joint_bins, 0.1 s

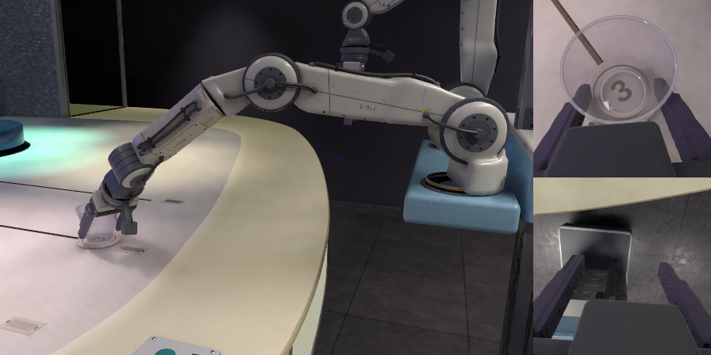R joints -2 -8 131 0 57 2, 535 -177 1193, 0 0 -100, 0 -100 0, 80. L joints 14 72 56 63 34 -94, 984 242 982, 61 -36 -71, -51 -86 -1, 68. Torso joints 835. Camera 319 1063 1359, 32 -91 -25, -94 -34 1

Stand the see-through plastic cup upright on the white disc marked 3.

128 128 128 128 128 128 255 128 128 128 128 128 128 255 128
